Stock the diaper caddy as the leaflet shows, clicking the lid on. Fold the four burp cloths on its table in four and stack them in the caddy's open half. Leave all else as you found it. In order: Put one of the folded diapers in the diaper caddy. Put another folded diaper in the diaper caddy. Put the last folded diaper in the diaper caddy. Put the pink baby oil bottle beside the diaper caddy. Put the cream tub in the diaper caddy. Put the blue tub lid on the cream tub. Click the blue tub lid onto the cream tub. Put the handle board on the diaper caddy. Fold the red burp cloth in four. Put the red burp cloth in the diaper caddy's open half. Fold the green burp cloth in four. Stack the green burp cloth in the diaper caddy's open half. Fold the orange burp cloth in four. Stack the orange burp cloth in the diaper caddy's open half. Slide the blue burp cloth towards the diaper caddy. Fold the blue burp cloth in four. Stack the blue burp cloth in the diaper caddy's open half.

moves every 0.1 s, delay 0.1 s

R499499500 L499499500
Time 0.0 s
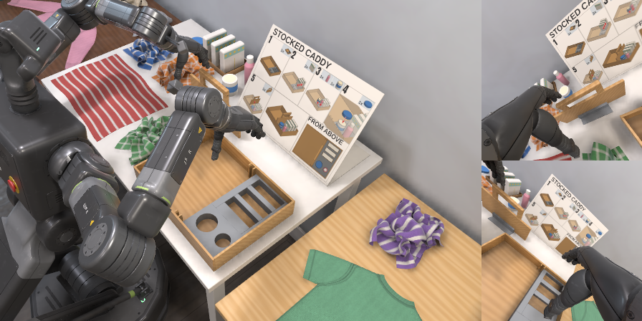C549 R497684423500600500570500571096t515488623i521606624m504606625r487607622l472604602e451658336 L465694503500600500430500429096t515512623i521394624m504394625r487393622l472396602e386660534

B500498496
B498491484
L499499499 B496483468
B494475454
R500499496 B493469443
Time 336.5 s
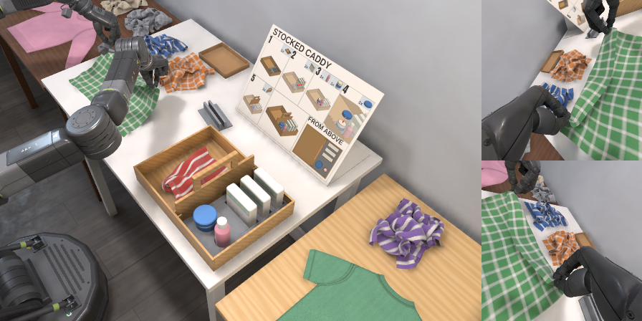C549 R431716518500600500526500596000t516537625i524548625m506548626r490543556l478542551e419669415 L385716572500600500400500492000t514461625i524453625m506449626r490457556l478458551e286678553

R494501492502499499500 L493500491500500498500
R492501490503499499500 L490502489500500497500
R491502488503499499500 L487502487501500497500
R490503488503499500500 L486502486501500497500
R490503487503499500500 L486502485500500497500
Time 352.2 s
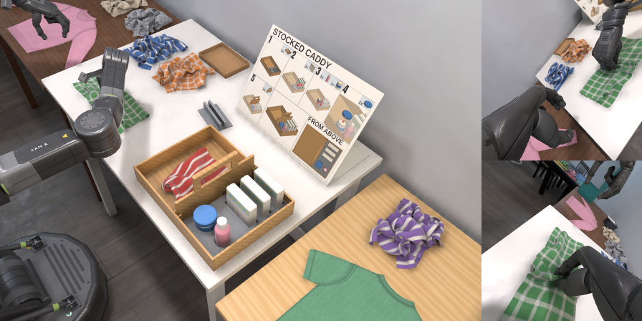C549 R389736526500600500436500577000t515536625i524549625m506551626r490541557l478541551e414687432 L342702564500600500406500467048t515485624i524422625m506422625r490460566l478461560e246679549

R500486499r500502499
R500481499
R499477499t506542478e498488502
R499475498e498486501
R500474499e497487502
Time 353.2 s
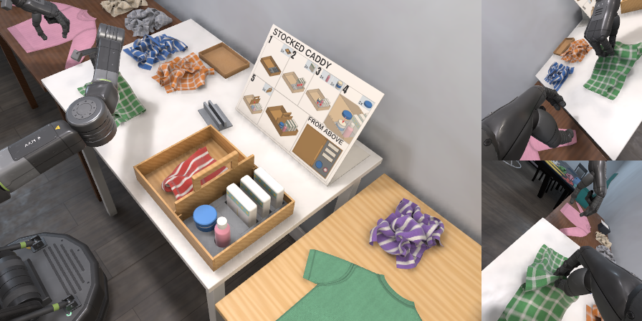C549 R389716526499600500436500577000t514537625i524548625m506552626r490543556l478542551e412677432 L342702564500600500406500467048t515485624i524422625m506422625r490460566l478461560e246680549

R500475498e495488503
R500475498e494487505
R500475499
R500475499
R500475498
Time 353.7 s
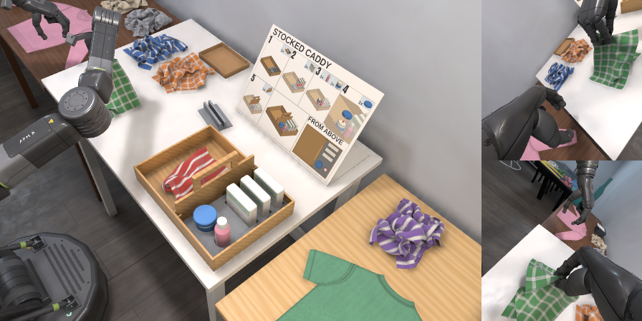C549 R390703526499600500436500577000t514537625i524548625m506552626r490543556l478542551e410671433 L342702564500600500406500467048t515485624i524422625m506422625r490460566l478461560e246680549

R500474498
R501474498500501500500
R501475498500503500500
R502475498500505500500
R503476497500506500500
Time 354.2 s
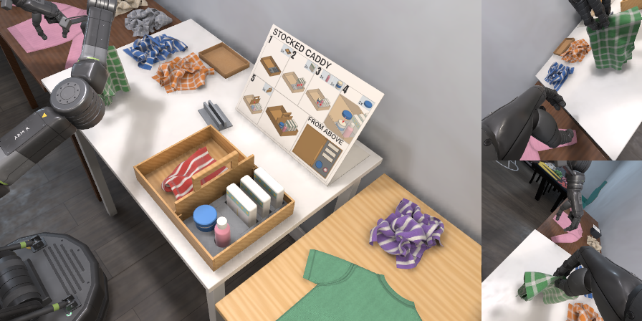C549 R390691526499600500439500579000t514537625i524548625m506552626r490543556l478542551e407665434 L342702564500600500406500467048t515485624i524422625m506422625r490460566l478461560e246680549

R504475497500507500500e493484499
R505477497500507500500
R504479497501507500500
R503484497500505500500
R502488497500504500500
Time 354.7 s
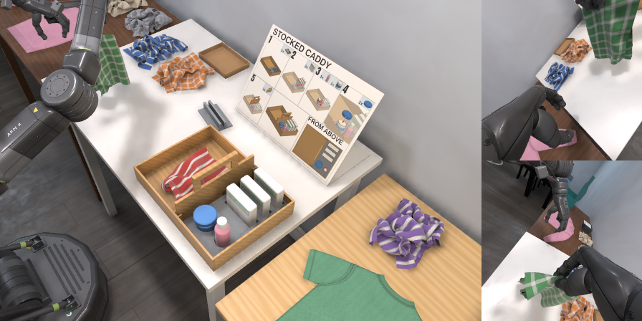C549 R392680525499600500448500586000t514537625i524548625m506552626r490543556l478542551e405658433 L342702564500600500406500467048t515485624i524422625m506422625r490460566l478461560e246679549

R501493498
R500496498
hold
hold
hold
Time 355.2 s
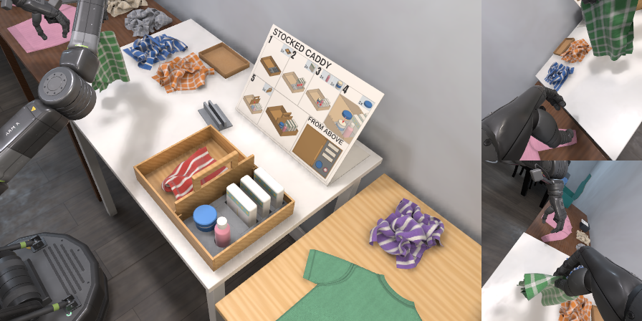C549 R393678525499600500450500587000t514537625i524548625m506552626r490543556l478542551e404657433 L342702564500600500406500467048t515485624i524422625m506422625r490460566l478461560e246680549

hold
hold
hold
hold
hold
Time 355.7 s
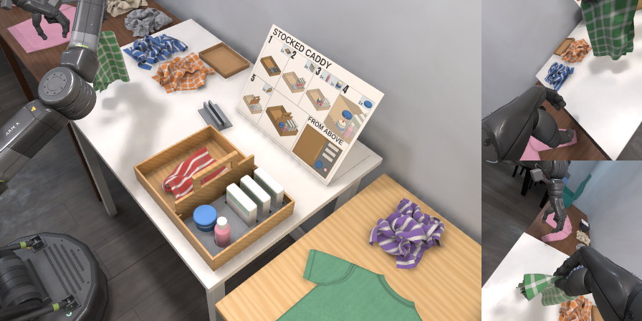C549 R393678525499600500450500587000t514537625i524548625m506552626r490543556l478542551e404657433 L342702564500600500406500467048t515485624i524422625m506422625r490460566l478461560e246679549

hold
hold
hold
R502498497500502500500
R506497495500504500500
R511495491501506499500
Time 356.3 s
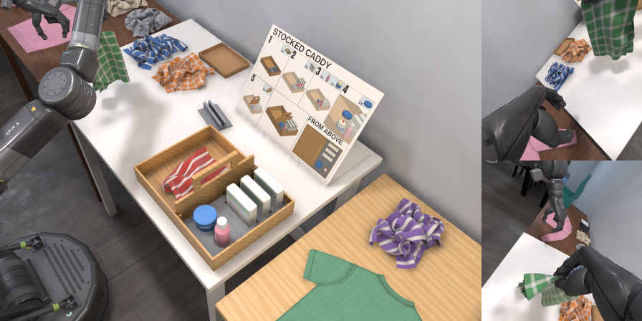C549 R393678525499600499451500587000t514537625i524548625m506552626r490543556l478542551e404656433 L342702564500600500406500467048t515485624i524422625m506422625r490460566l478461560e246680549

R514494488501508500500
R518492486500510500500
R521491484500512500500e507493483
R523491483500514500500e506489480 L499499499
R523491483500514500500e506492481
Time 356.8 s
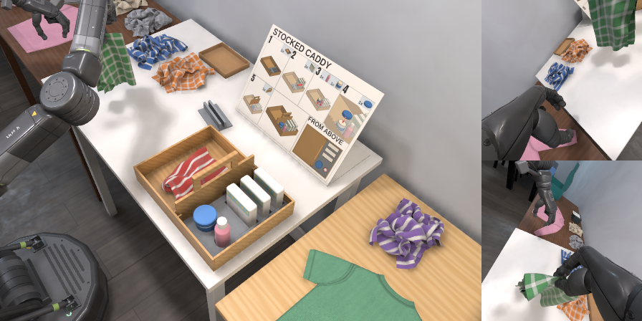C549 R401675520500600500465500594000t513537625i524548625m506552626r490543556l478542551e408654425 L342702564500600500406500467048t515485624i524422625m506422625r490460566l478461560e246680549

R523490483500513499500e505494482
R522491484500513499500e504494484
R523490483500514500500
R523490483500514500500
R523491483500513500500
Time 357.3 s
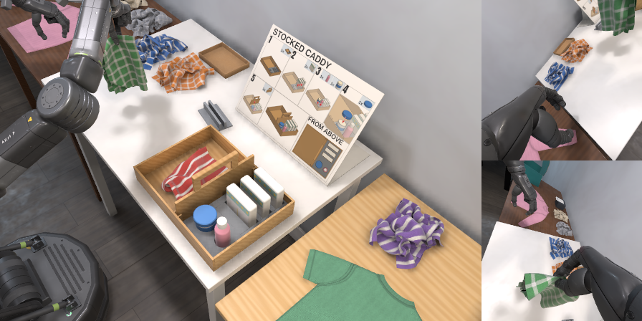C549 R413671512500600500489500599000t513537625i524548625m506552626r490543556l478542551e411650416 L342702564500600500406500467048t515485624i524422625m506422625r490460566l478461560e246680549

R524492482500513499500
R526493480500513499500
R528495478500513500500e503496483
R530497476500513500500e503497480
R530498475500513500500e504499481
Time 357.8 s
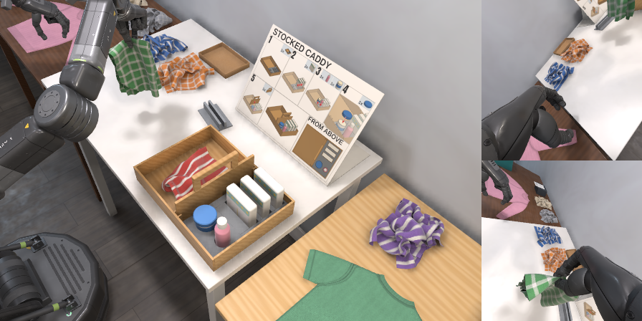C549 R426668503500600500512500599000t513537625i524548625m506552626r490543556l478542551e413648407 L342702565500600500406500467048t515485624i524422625m506422625r490460566l478461560e246680549

R531499474500513500500e505501482
R532499474500512500500e504501483
R532500474500512500500e504502485
R533500473500512500500e503502484
R532500473500512499500
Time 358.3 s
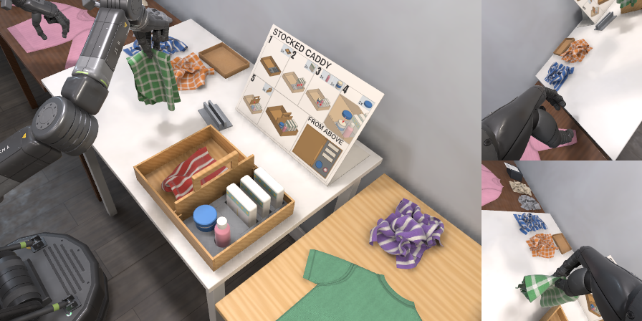C549 R442668491500600500534500594000t513537625i524548625m506552626r490543556l478542551e415648398 L342702564500600500406500467048t515485624i524422625m506422625r490460566l478461560e246680549

R532499473500513499500
R532499474500513500500
R532499474500512500500
R532500473500512500500e501500492
R531500473500512500500
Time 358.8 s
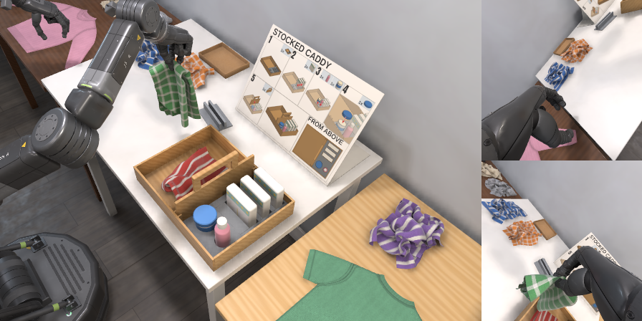C549 R459668478500600500554500584000t513538625i524548625m506552626r490543556l478542551e416650391 L342702564500600500406500467048t515485624i524422625m506422625r490460566l478461560e246680549

R531500474500512500500
R530501475500511500500
R527503477500510499500
R524504479500508499500
R520505481500507500500
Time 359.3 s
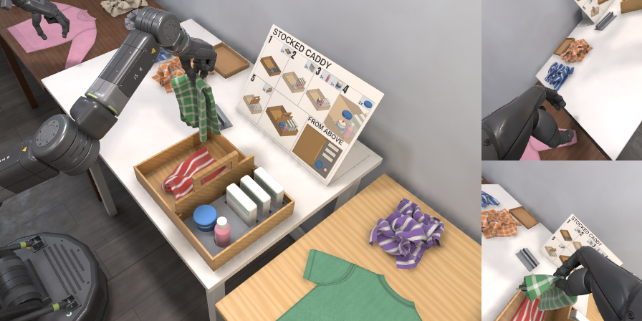C549 R475669466500600500569500572000t513538625i524548625m506552626r490543556l478542551e417651388 L342702564500600500406500467048t515485624i524422625m506422625r490460566l478461560e246680549

R518507482500505500500
R515508483500504500500e502503495
R514508484500504499500e502503494
R512508487500503499500e502504495
R509511489500502500500e504507496
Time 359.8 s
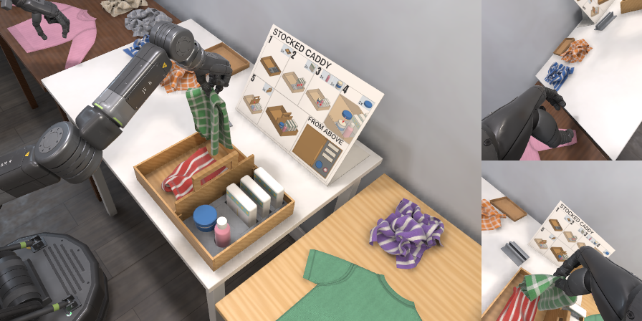C549 R484673457500600500576499566000t513538625i524548625m506552626r490543556l478542551e418653385 L342702564500600500406500467048t515485624i524422625m506422625r490460566l478461560e246680549

R506513493e503507495
R503514496500501500500e502506494
R501513497
R500511498
R499508499
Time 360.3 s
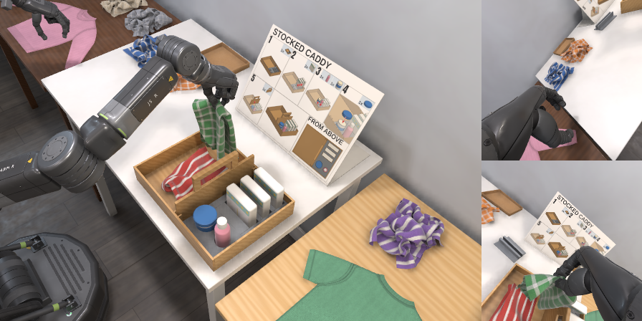C549 R487680454500600500577500564000t513538625i524548625m506552626r490543556l478542551e420656382 L342702564500600500406500467048t515485624i524422625m506422625r490460566l478461560e246680549

R499505499
R499502499
hold
hold
hold
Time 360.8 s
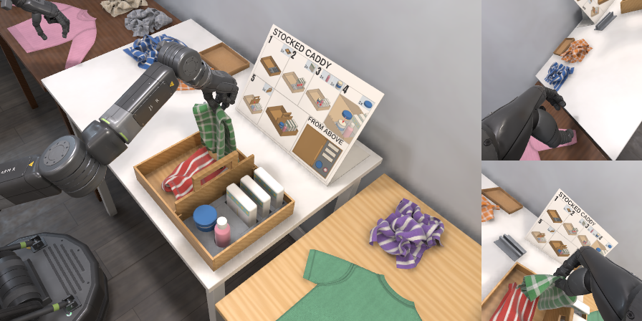C549 R487683454500600500577500564000t513538625i524548625m506552626r490543556l478542551e420658381 L342702564500600500406500467048t515485624i524422625m506422625r490460566l478461560e246680549

hold
hold
R499498500
hold
hold
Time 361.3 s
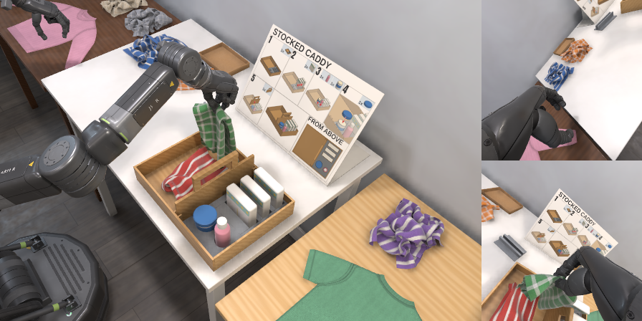C549 R487683454500600500577500564000t513538625i524548625m506552626r490543556l478542551e420657381 L342702564500600500406500467048t515485624i524422625m506422625r490460566l478461560e246680549

hold
hold
hold
hold
hold
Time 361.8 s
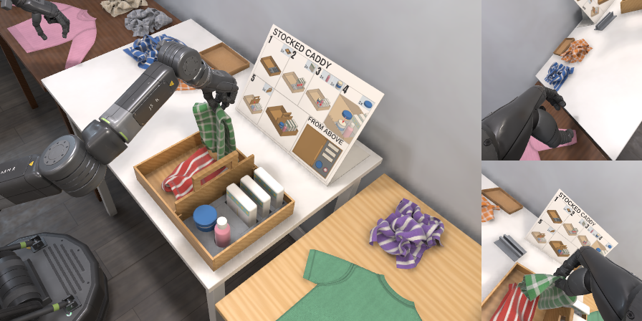C549 R487682454500600500577500564000t513538625i524548625m506552626r490543556l478542551e420657381 L342702564500600500406500467048t515485624i524422625m506422625r490460566l478461560e246680549

hold
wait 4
R499501498
R498503498
R497506497
R496509496
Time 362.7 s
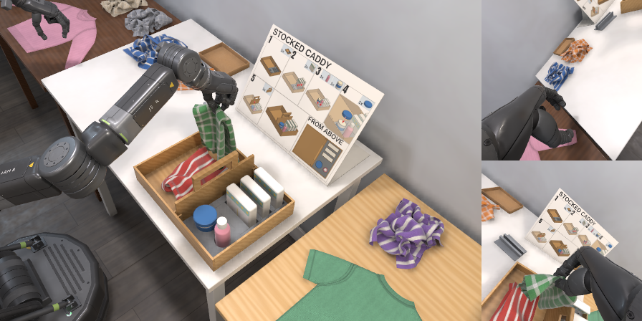C549 R487684454500600500577500564000t513538625i524548625m506552626r490543556l478542551e420658380 L342702564500600500406500467048t515485624i524422625m506422625r490460566l478461560e246680549

R494511494
R492512492
R490511492
R489511491
R489510491
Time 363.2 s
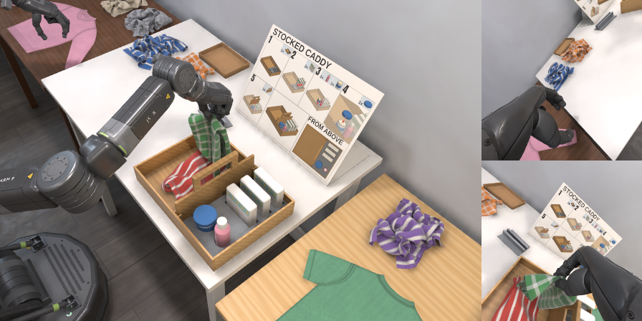C549 R483690451501600500577500564000t513538625i524548625m506552626r490543556l478542551e421660374 L342702564500600500406500467048t515485624i524422625m506422625r490460566l478461560e246680549

R489510491
R489511491501500500500e497502484
R489512491e497505483
R490512491502500499500e497507482
R490512491502500498500
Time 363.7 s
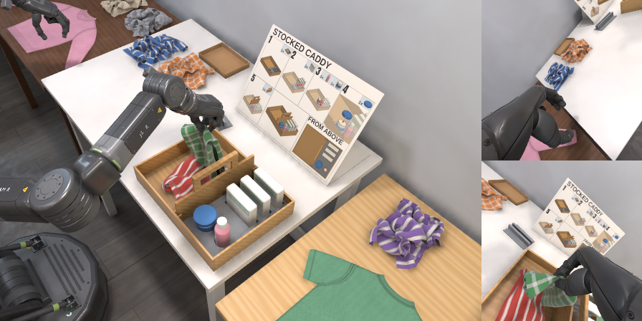C549 R478696447501600501577498564000t513538625i524548625m506552626r490543556l478542551e419663365 L342702564500600500406500467048t515485624i524422625m506422625r490460566l478461560e246680549

R490512491
R490512491501500498500
R490512492502500498500
R490512492502500498500
R490512491502500498500
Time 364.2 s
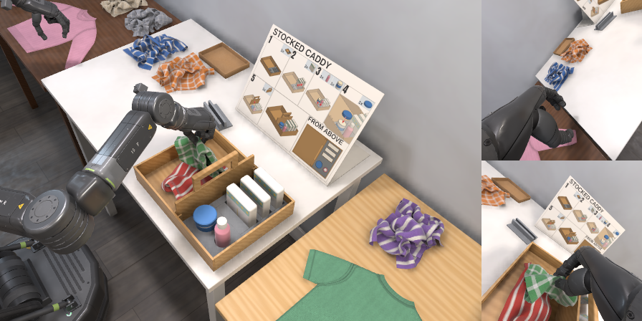C549 R474703443505600504577494564000t513538625i524548625m506552626r490543556l478542551e418667356 L342702564500600500406500467048t515485624i524422625m506422625r490460566l478461560e246680549

R490512491
R490512491501500498500
R490512491502500498500
R490512491502500498500
R490512491502500498500
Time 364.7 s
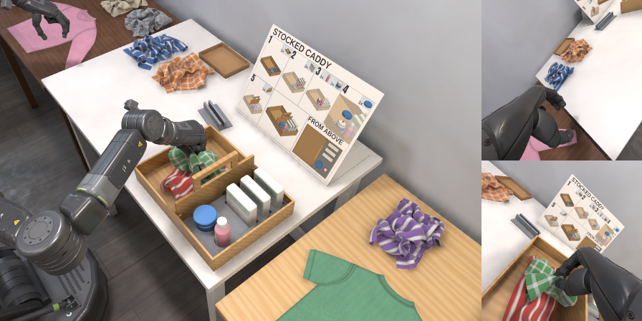C549 R469709438508599507577489563000t513538625i524548625m506552626r490543556l478542551e416673348 L342702564500600500406500467048t515485624i524422625m506422625r490460566l478461560e246680549

R490512491502500498500
R490512491502500497500
R490512491502500497500
R490512491503500497500
R490512491503500497500
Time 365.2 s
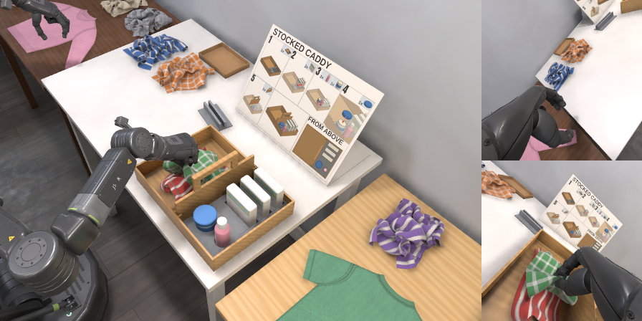C549 R465716434512599510576484563000t513538625i524548625m506552626r490543556l478542551e412679340 L342702564500600500406500467048t515485624i524422625m506422625r490460566l478461560e246680549

R489512491503500497500
R489512491503500497500
R490512491503500497500
R490512491503500496500
R489511491503500496500
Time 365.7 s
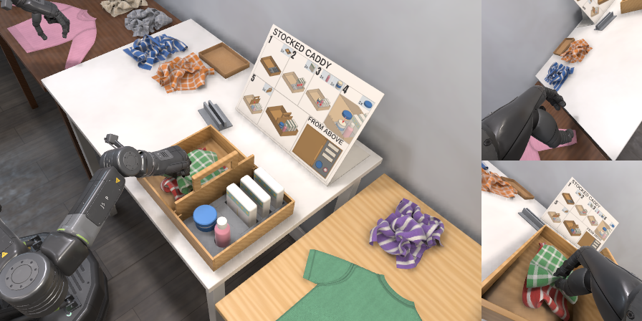C549 R460723430518597516575476562000t513538625i524548625m506552626r490543556l478542551e407685333 L342702564500600500406500467048t515485624i524422625m506422625r490460566l478461560e246680549

R490510491502500496500
R491507493502500497500
R493505495502500498500
R495503497
R498501498501500499500
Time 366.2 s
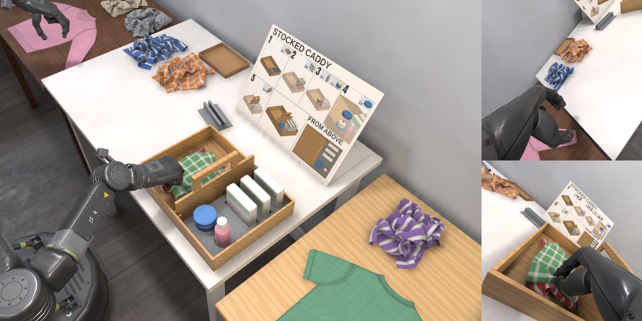C549 R456727427523595520573469561000t513538625i524548625m506552626r490543556l478542551e402690327 L342702564500600500406500467048t515485624i524422625m506422625r490460566l478461560e246680549

R499500499
hold
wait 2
Rt507537481i495485492m498483489r500500501l500500501
Rt504520492i499501500m499495495r500499502l501499504
Rt503498498i501512500m500509498r500499505l501498506
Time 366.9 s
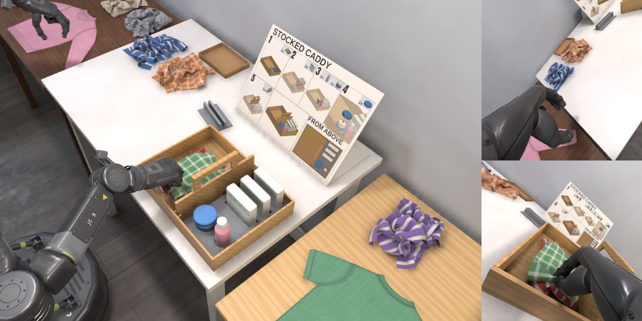C549 R456728426524595520573468560000t513538625i523548625m506552626r490543556l478542551e401691326 L342702564500600500406500467048t515485624i524422625m506422625r490460566l478461560e246680549

Rt502489499i501517500m500514499r500498505l501498507
Rt502486500i500518500m500513500l500499503
Ri500511500r500500502l500500502
Rt500496500i500503500m500502500r500500502l500500502
hold
